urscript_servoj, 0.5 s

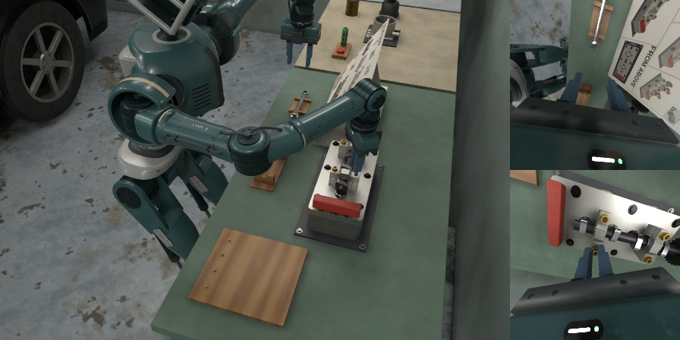R joints 93 17 -81 66 -91 100 -158, 558 -88 1010, -1 0 -100, -46 89 1, 12. L joints 141 65 -115 128 -60 95 -30, 314 254 1082, -1 0 -100, 100 0 -1, 47. Torso joints 369. Base. Camera 616 -1061 1823, -24 71 -66, 95 32 0
servoj([1.6313, 0.2951, -1.4175, 1.1527, -1.5797, 1.7503, -2.7624]) # right
rq_move(227) # right
servoj([2.4631, 1.1343, -2.0115, 2.2323, -1.0534, 1.6615, -0.5274]) # left
rq_move(147) # left
set_torso([0.369])
set_base([0.000, 0.000, 0.0000])

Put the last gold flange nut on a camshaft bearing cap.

servoj([1.6318, 0.2776, -1.4202, 1.1258, -1.5847, 1.7444, -2.8135]) # right
rq_move(255) # right
